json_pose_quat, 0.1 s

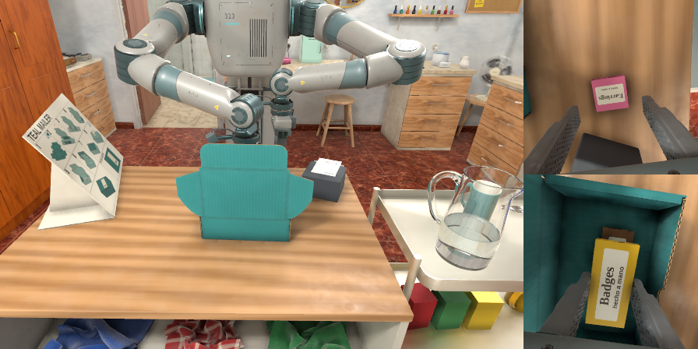R 636 26 61, -1 0 -100, -100 3 1, 51. L 434 119 86, 1 0 -100, -100 -7 -1, 81. Base. Camera 1380 72 547, -88 -1 -47, -1 100 1
{"right": {"position": [0.636, 0.026, 0.061], "rotation": [0.003, 0.697, -0.717, -0.002], "gripper": 0.051}, "left": {"position": [0.434, 0.119, 0.086], "rotation": [0.000, -0.732, 0.681, -0.003], "gripper": 0.081}, "base": [0.000, 0.000, 0.000]}

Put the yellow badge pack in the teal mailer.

{"right": {"position": [0.636, 0.026, 0.031], "rotation": [0.002, 0.697, -0.717, -0.001], "gripper": 0.049}}
